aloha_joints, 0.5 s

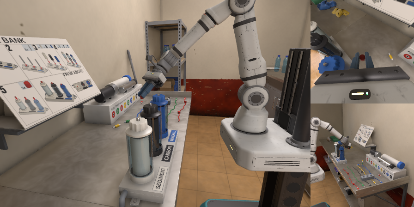R joints 10 8 125 75 40 69, 568 53 210, 55 53 -64, 69 -72 -1, 17. Torso joints 495. Base. Camera 431 832 413, 9 -95 -30, -100 -9 -3
[0.170, 0.138, 2.177, 1.310, 0.696, 1.198, 0.15, 0.495, 0.000, 0.000, 0.000]

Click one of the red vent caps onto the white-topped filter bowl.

[-0.085, 0.113, 2.102, 1.205, 0.718, 1.353, 0.00, 0.495, 0.000, 0.000, 0.000]
